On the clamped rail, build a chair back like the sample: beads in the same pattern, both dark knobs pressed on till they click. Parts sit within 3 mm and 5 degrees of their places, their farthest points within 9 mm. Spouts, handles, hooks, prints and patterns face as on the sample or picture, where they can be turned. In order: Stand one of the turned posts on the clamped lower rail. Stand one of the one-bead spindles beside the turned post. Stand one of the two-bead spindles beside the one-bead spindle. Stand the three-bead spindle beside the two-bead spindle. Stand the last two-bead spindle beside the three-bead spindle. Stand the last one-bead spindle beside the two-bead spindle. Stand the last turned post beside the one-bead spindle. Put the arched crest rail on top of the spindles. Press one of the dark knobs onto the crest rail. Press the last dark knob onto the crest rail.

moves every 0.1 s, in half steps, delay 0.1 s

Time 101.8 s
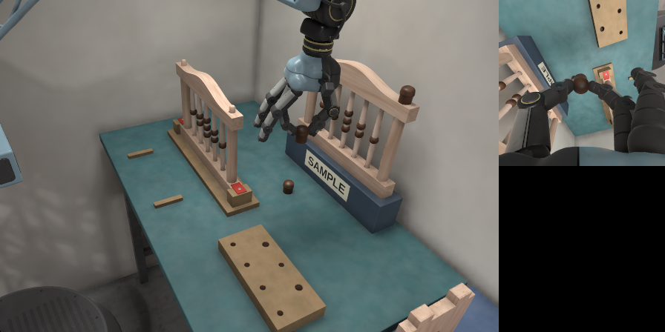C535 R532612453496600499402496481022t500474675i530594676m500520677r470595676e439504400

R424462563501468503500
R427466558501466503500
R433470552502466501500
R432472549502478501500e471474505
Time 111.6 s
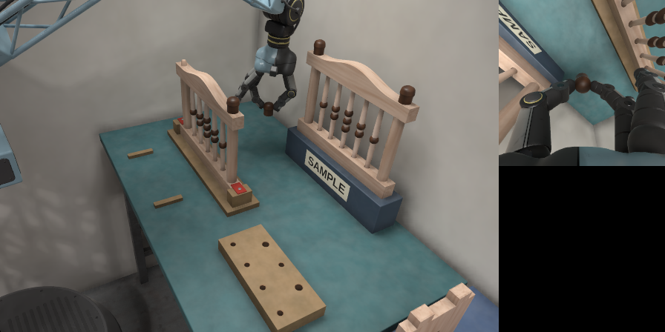C535 R521634522495600500401495515023t500477675i530598675m500524677r470597675e452521443

R458436583502472501500t500525489i500497501m500461481
R455434580500470500500i500497501m500462481e486492536
R451434576500470500500i500498500m500461481
R444434571500470500500t500529486m500457477r500501500
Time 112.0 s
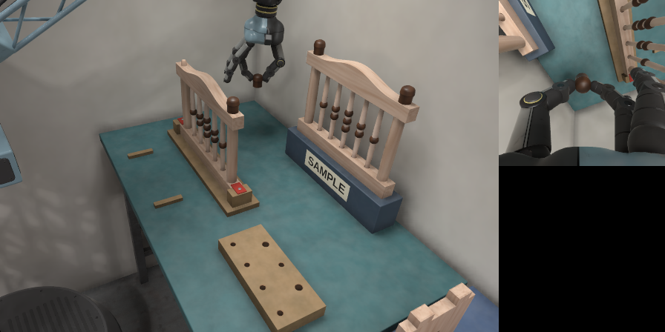C535 R512620540495600500400495493023t500477675i530593677m500524677r470593677e449519451

R436432561500474500500t500532484i500501499m500452473
R426432552500480500500t500535482m500448469
R416438531500480500500t500533483i500501500m500451471
R408444510500476500500t500528487i500497502m500458478r500497501
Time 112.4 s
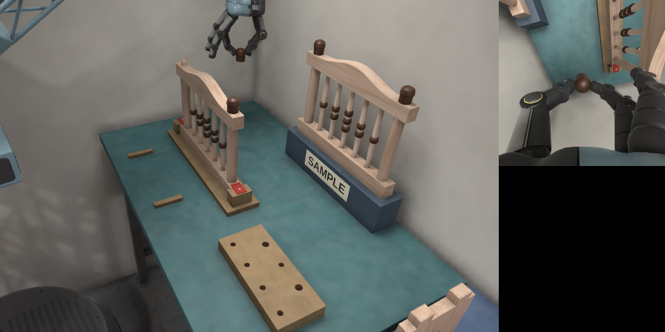C535 R498605553496600499403496475022t500478675i530593676m500523677r470594677e443513457

R400454492500474500500t500523490i500494503m500465483r500495502
R398468481499474502500t500522491i500496502m500467485r500496501
R400488474501480503500t500525489i500501500m500461481r500499500
R411504468501486503500t500529487i500503499m500457477r500502499
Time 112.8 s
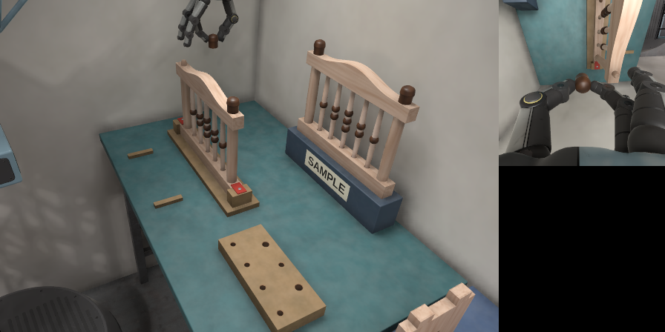C535 R473597550497600498410496456023t500477675i530590678m500524677r470590678e430497450

R433512471499492502500t500532484i500503498m500452473r500504499
R457514482499496502500t500535482i500502499m500449469r500503499
R479510491t500533483m500451471
R496504495t500530486m500455476
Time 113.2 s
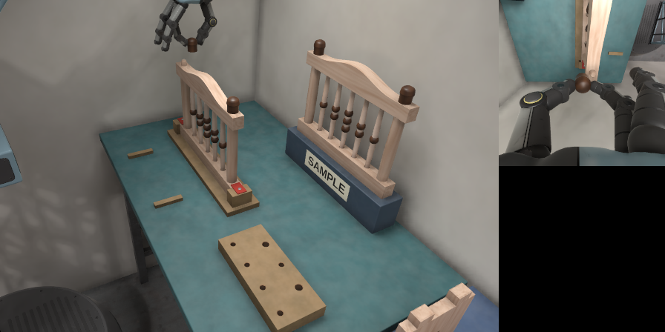C535 R463600546497600497412496452022t500478675i530593677m500523677r470594677e426492446

Rt500525489i500496502m500462481r500496501
Rt500519492i500494502m500470487r500495502
Rt500516494i500497501m500474490r500498501
Ri500501499r500501500
